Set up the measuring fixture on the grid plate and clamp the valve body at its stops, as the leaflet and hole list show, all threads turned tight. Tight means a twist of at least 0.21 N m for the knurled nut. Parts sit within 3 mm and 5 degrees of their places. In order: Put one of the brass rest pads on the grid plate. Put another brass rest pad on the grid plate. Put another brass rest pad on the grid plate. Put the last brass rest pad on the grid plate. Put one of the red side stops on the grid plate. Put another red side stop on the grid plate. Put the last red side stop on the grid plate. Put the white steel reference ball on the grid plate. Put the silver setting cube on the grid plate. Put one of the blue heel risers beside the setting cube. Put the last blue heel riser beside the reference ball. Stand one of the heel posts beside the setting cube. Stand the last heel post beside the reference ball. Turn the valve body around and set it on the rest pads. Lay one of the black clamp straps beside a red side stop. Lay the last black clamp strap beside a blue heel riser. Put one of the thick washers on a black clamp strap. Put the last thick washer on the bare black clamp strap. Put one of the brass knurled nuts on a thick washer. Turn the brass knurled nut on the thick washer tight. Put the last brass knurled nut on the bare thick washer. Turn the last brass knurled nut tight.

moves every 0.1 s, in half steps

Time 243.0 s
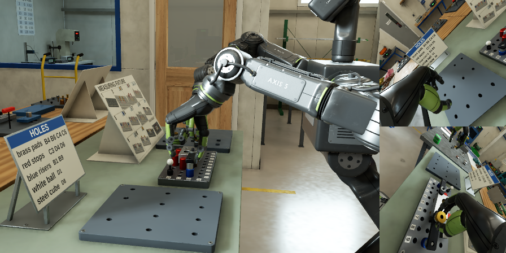C512 R508575562500600500460500408024t515528624i524566625m506567625r490542556l478542551e562498636 L499557451500600500595500469028t515483624i515423625m506457575r490460566l478461560e582528401

R502498501499534502500
R501498503500528500500e507446466
R502498501500526500500
R502498501500526500500
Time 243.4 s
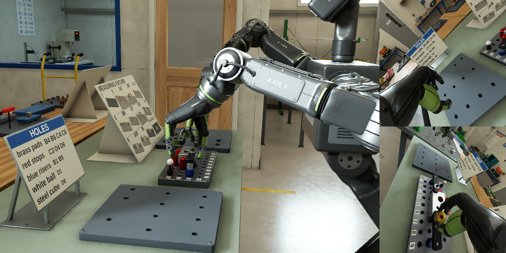C512 R508575562500600500441500420024t515527624i524566625m506567625r490542556l478542551e564486630 L498557451500600500595500469028t515483624i515423625m506457575r490460566l478461560e582528401

R501498503500528500500e506448448
R503498503500528500500e506462459
R504498502500528500500e503478475
R504498502500528500500e500488485
